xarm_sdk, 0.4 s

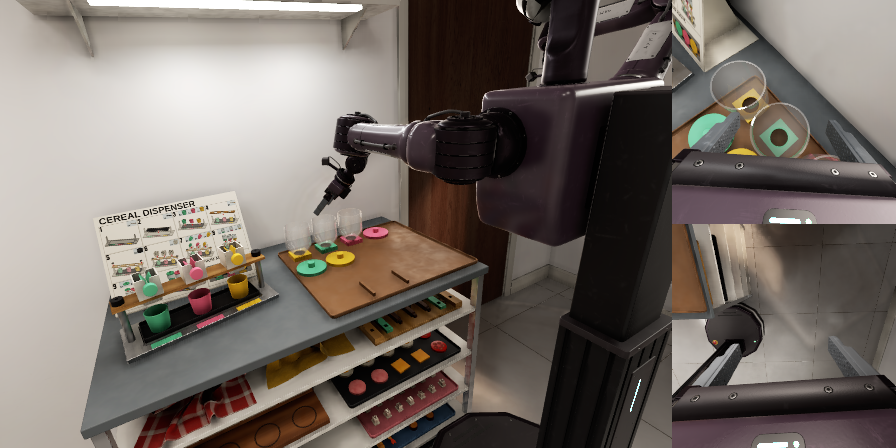R 361 -472 1209, 0 0 -100, 7 -100 0, 110. L 717 215 975, 45 46 -76, 71 -70 0, 109. Base. Camera -354 677 1355, 84 -40 -36, -45 -89 -8
right.set_servo_cartesian([361.0, -472.3, 1208.6, -179.8, -0.1, 3.9])
right.set_gripper_position(850)
left.set_servo_cartesian([717.0, 214.5, 975.4, -179.9, -40.1, 45.1])
left.set_gripper_position(845)
base.move(0.0, 0.0, 0.0)

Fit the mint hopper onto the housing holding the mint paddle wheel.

right.set_servo_cartesian([361.2, -469.4, 1209.8, -179.9, -0.1, 3.9])
left.set_servo_cartesian([717.1, 217.4, 972.5, -179.9, -40.1, 45.2])
base.move(-0.1, -0.3, 0.0)
